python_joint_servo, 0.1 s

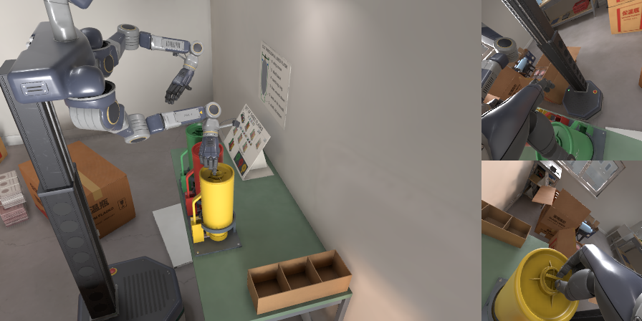R joints -63 53 66 58 -85 -108 115, 443 -74 990, -4 -10 -99, -31 -94 10, 0, tips 13 41 124, 17 56 125, 6 45 63, -10 43 56, -22 42 51. L joints 59 92 -102 68 120 -107 -129, 403 376 1120, -4 7 -100, 77 64 1, 96, tips 15 36 106, 21 -130 107, 4 -131 108, -13 -131 105, -31 -125 84. Torso joints 750. Base. Camera 177 -1103 1779, 28 77 -57, 94 -33 2
right.servo_j([-1.091, 0.928, 1.149, 1.011, -1.483, -1.890, 2.002])
right.gripper.move(0.000)
right.move_thumb(0.013, 0.041, 0.124)
right.move_index(0.017, 0.056, 0.125)
right.move_middle(0.006, 0.045, 0.063)
right.move_ring(-0.010, 0.043, 0.056)
right.move_little(-0.022, 0.042, 0.051)
left.servo_j([1.036, 1.607, -1.785, 1.184, 2.103, -1.869, -2.260])
left.gripper.move(0.096)
left.move_thumb(0.015, 0.036, 0.106)
left.move_index(0.021, -0.130, 0.107)
left.move_middle(0.004, -0.131, 0.108)
left.move_ring(-0.013, -0.131, 0.105)
left.move_little(-0.031, -0.125, 0.084)
torso.move(0.750)
base.move(0.000, 0.000, 0.000)

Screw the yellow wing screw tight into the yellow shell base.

right.servo_j([-1.093, 0.945, 1.182, 1.002, -1.511, -1.878, 2.010])
right.move_thumb(0.014, 0.038, 0.124)
right.move_index(0.017, 0.058, 0.125)
right.move_little(-0.021, 0.041, 0.051)
left.servo_j([1.038, 1.607, -1.785, 1.185, 2.103, -1.869, -2.260])
left.move_middle(0.004, -0.131, 0.107)
left.move_ring(-0.012, -0.130, 0.105)
